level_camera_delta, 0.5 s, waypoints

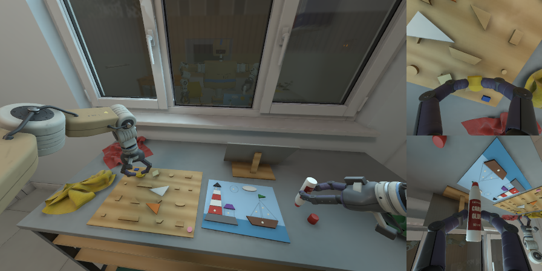R 312 353 257, -34 71 62, -88 0 -48, 19, tips 0 -18 146, 0 18 146. L -304 496 450, -1 100 1, -95 -1 -30, 20, tips 0 20 130, 0 -17 130. Base. Head 14 31. Camera 545, 0 52 85, 100 0 0

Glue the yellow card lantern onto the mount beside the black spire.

R501500500500500500485t500521491i500468483 L644508485499552499485t500498498i500505498 B500500500
